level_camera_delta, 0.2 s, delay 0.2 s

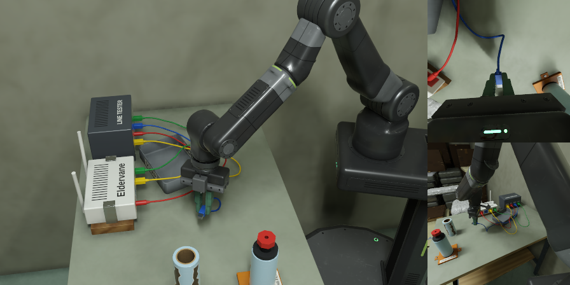R -29 851 838, -5 99 -14, 94 -1 -34, 14. Base. Camera 939, 0 61 79, 100 0 0

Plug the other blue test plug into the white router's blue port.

R444504558500566500486
